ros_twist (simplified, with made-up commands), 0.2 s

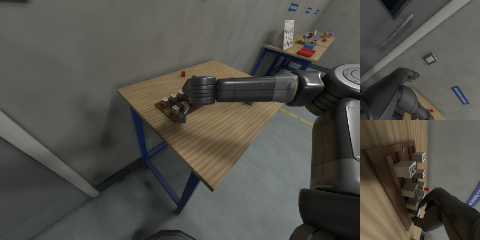R 593 -316 40, 28 -73 -63, 94 35 0, 11, tips 15 28 125, 15 65 126, 6 44 74, -10 40 66, -22 39 60. L 416 148 349, 64 -76 -5, -73 -63 25, 96, tips 15 12 123, 21 -106 124, 4 -106 125, -13 -107 122, -28 -104 102. Base. Camera 204 -35 349, 62 -33 -71, -38 -92 10

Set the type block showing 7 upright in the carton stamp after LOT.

right_twist: {linear: {x: 0.000, y: 0.003, z: 0.009}, angular: {x: 0.00, y: 0.00, z: 0.00}}
right_gripper: {position: 0.000}
right_thumb: {thumb_x: 0.005, thumb_y: 0.034, thumb_z: -0.014}
right_index: {index_x: 0.010, index_y: -0.033, index_z: -0.013}
right_middle: {middle_x: 0.000, middle_y: 0.000, middle_z: -0.011}
right_ring: {ring_x: 0.000, ring_y: 0.005, ring_z: -0.011}
right_little: {little_x: 0.004, little_y: 0.000, little_z: -0.010}
left_twist: {linear: {x: 0.000, y: 0.000, z: 0.000}, angular: {x: 0.00, y: 0.00, z: 0.00}}
left_gripper: {position: 0.096}
left_thumb: {thumb_x: 0.000, thumb_y: 0.000, thumb_z: 0.000}
left_index: {index_x: 0.000, index_y: 0.000, index_z: 0.000}
left_middle: {middle_x: 0.000, middle_y: 0.000, middle_z: 0.000}
left_ring: {ring_x: 0.000, ring_y: 0.000, ring_z: 0.000}
left_little: {little_x: 0.000, little_y: 0.000, little_z: 0.000}
cmd_vel: {linear: {x: 0.000, y: 0.000}, angular: {z: 0.00}}
